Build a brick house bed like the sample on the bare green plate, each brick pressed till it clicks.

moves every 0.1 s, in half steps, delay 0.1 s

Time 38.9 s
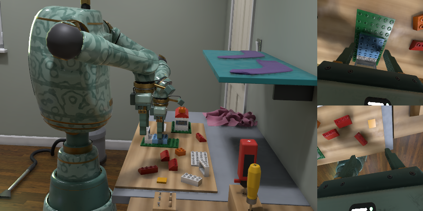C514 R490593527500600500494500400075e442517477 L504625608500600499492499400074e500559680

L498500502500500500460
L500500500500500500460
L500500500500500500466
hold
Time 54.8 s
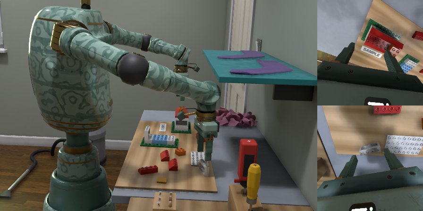C514 R541619539500600500478500598071e483538504 L528600675500600500519500402078e483537731

R500534500
R502540500
R500544500500498500500
R500540500
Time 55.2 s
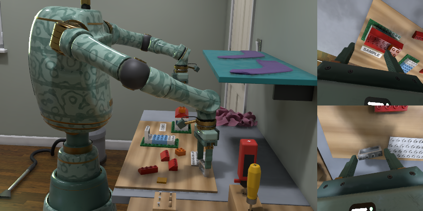C514 R542627539500600500478500598071e483542507 L528600675500600500519500402078e483537731

R498528500
R498516500
hold
hold
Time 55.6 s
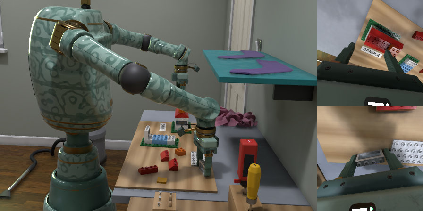C514 R542633539500600500478500597071e484546509 L528600675500600500519500402078e483537731

R500500500500500500460
R500500498500500500460
R500498500500500500460
R500498500500500500490
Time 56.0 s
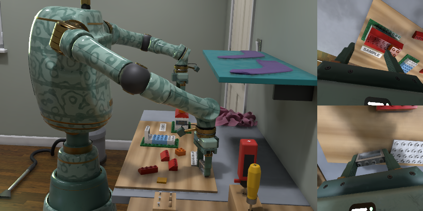C514 R542633538500600500478500597063e484546509 L528600675500600500519500402078e483537731

R498498500500500500490
R498500500500500500490
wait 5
R498484502500498500500
R496470508500492500500
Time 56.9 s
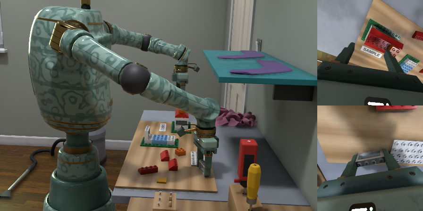C514 R542633538500600500477500597063e484546509 L528600675500600500519500402078e483537731

R491464521500476500500
R486466537500456500500
R483476549500444500500
R479488555500436500500
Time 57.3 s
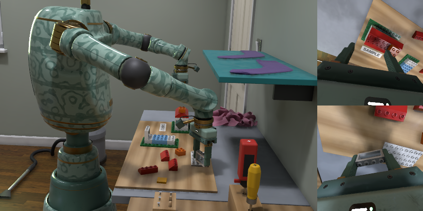C514 R540626544500600500455500589063e484541507 L528600675500600500519500402078e483537731

R479492557500434500500
R479494557500434502500
R479494557500434502500
R477492559500434500500
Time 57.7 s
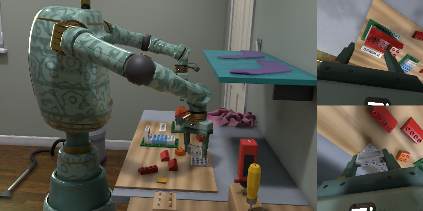C514 R535624557500600500417500556063e487539510 L528600675500600500519500402078e483537731

R479492557500434500500
R479494557500434500500
R479494557500434500500
R479494557500434500500
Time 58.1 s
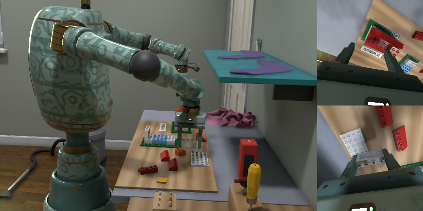C514 R531623568500600500401500514063e491537516 L528600675500600500519500402078e483537731

R479494557500434500500
R479494557500434500500
R479494557500434500500
R479496557500434500500
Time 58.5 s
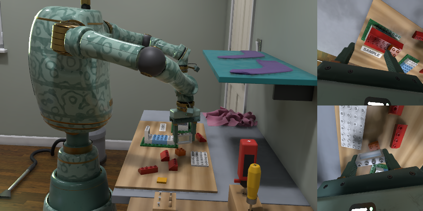C514 R526622582500600500409500458063e495535523 L528600675500600500519500402078e483537731

R479496557500434500500
R479494557500434500500
R479496555500434500500
R479498555500434500500
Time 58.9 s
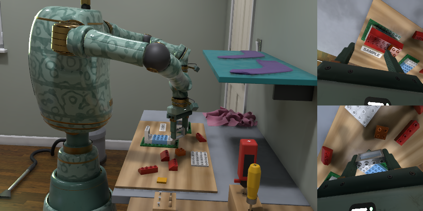C514 R522621595500600500442500419063e499533533 L528600675500600500519500402078e483537731

R481500553500436500500
R481502549500442500500
R486506537500458498500
R491506523500474498500
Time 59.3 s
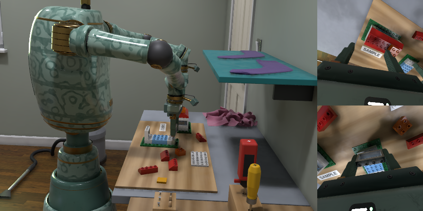C514 R518621606500600500484500401063e501531543 L528600675500600500519500402078e483537731

R495504510500488500500
hold
hold
hold
R500504498
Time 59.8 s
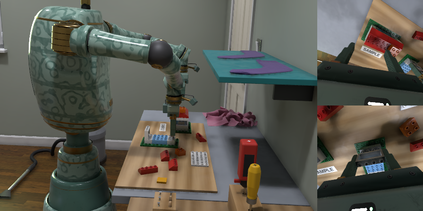C514 R517622608500600500492500400063e501532546 L528600675500600500519500402078e483537731

R500510496498500502500
R500512496
R500512500500500500500
R502510500
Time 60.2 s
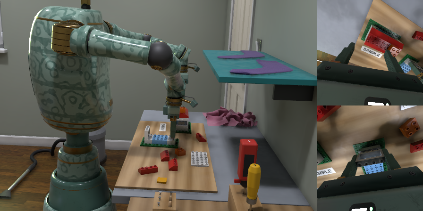C514 R517624608499600499492499400063e501533547 L528600675500600500519500402078e483537731

hold
R500502500
R502502500
R500502502
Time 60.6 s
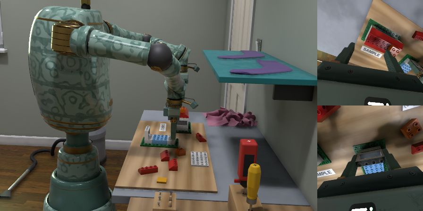C514 R517626608499600500492500400063e501534547 L528600675500600500519500402078e483537731

R498502502
R496502500
R494500500
R494500498
